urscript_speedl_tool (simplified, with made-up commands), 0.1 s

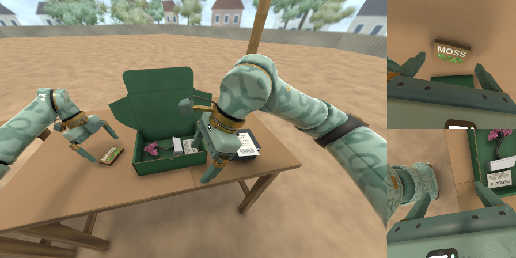R 17 285 197, -36 93 -8, -22 0 98, 98. L -355 399 335, 33 94 -9, 25 0 97, 110. Base. Head -12 42. Camera 1172, 0 67 74, 100 0 0

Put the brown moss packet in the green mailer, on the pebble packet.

right: speedl(in_tool([0.000, 0.000, 0.000, 0.00, 0.00, 0.00]), a=5)
right: rq_move(28)
left: speedl(in_tool([0.007, -0.012, 0.110, 0.00, 0.00, 0.00]), a=5)
left: rq_move(0)
set_base([0.000, 0.000, 0.00])
set_head([0.00, 0.00])
